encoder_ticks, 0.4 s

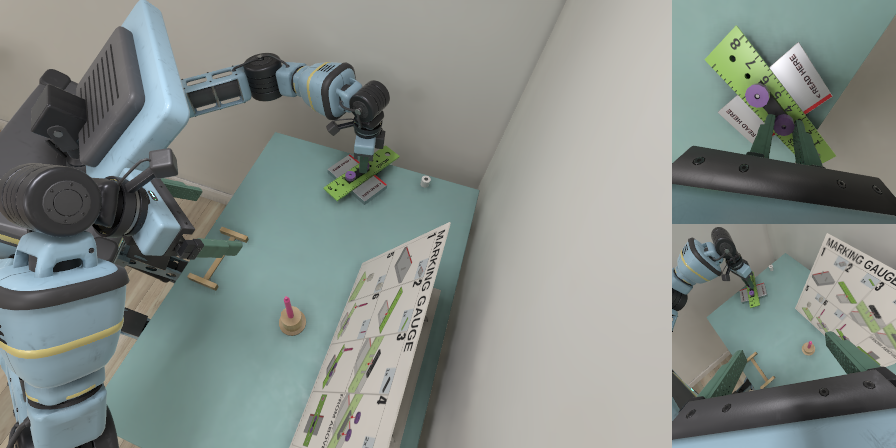R joints 145 39 -47 107 -76 103 34, 433 -144 381, 46 45 -77, 69 -72 0, 110. L joints 124 34 -79 66 -94 101 -152, 645 283 51, 0 0 -100, 6 100 0, 26. Torso joints 311. Base. Camera 647 -447 862, -6 55 -84, 99 11 0
3697,2495,1514,3261,1187,3217,2435,110,3461,2439,1148,2800,980,3193,320,26,311,0,0,2048

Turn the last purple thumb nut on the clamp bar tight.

3704,2492,1515,3254,1188,3221,2434,110,3478,2442,1127,2802,996,3186,917,37,307,0,0,2048
